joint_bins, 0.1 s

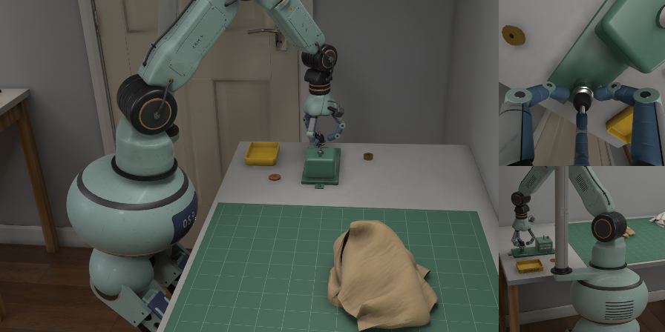R joints -47 30 105 -12 38 -143, 306 363 836, 0 1 -100, -94 -33 -1, 40, tips 0 -28 133, 24 14 132, -24 14 132. Torso joints 215. Base. Camera 669 -1220 1549, -31 84 -44, 95 32 -5

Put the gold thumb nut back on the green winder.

128 125 127 129 132 127 73 128 128 128 128 128 128 128 128 128 128 128 128 128
